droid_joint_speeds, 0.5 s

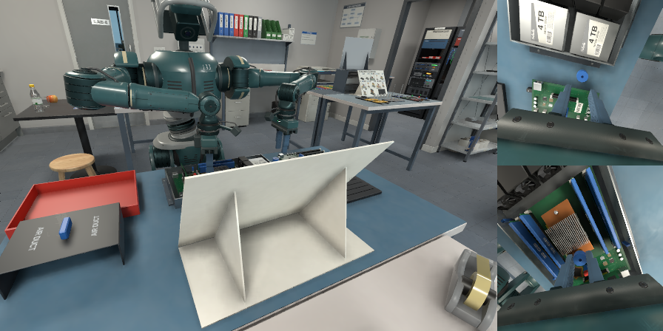R joints 92 19 -98 104 -90 83 11, 396 -18 62, 0 0 -100, 96 -27 0, 22. L joints 96 72 -99 126 -90 85 -36, 354 284 78, 0 -1 -100, -100 0 0, 33. Torso joints 404. Base. Camera 1068 -214 419, -80 40 -44, 43 90 5

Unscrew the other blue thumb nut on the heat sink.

[-0.02, 0.00, 0.02, 0.01, -0.02, 0.02, -2.09, 0.84, 0.00, 0.00, 0.00, 0.00, 0.00, 0.00, 0.00, 0.70, 0.000, 0.000, 0.000, 0.000]
